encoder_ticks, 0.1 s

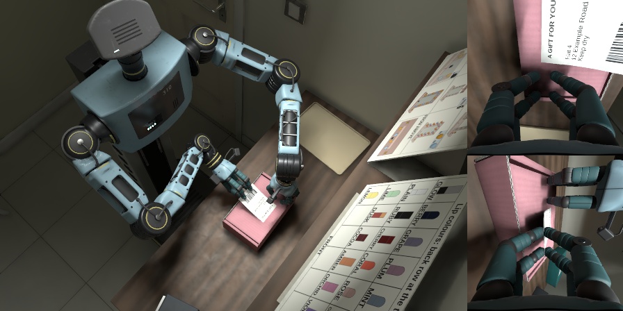R joints 63 8 -110 113 -1 -102 108, 414 46 956, 87 5 -49, 49 3 87, 0, tips 19 -8 129, 19 4 129, -19 5 129, -19 -7 129. L joints 69 32 -81 87 71 -86 58, 508 125 930, 2 0 -100, -100 -6 -2, 14, tips 19 15 131, 19 -15 131, -19 -15 131, -19 14 131. Torso joints 773. Base. Camera 713 -340 2151, -31 34 -89, 76 65 -1
2768,2142,798,3333,2033,890,3274,0,19,-8,129,19,4,129,-19,5,129,-19,-7,129,2832,2407,1128,3035,2860,1068,2708,14,19,15,131,19,-15,131,-19,-15,131,-19,14,131,773,0,0,2048

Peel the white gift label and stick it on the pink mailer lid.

2795,2149,801,3345,2008,883,3263,0,18,-2,127,19,-6,124,-19,-7,124,-19,5,124,2829,2404,1126,3029,2860,1069,2705,14,19,15,131,19,-15,131,-19,-14,131,-19,14,131,773,0,0,2048
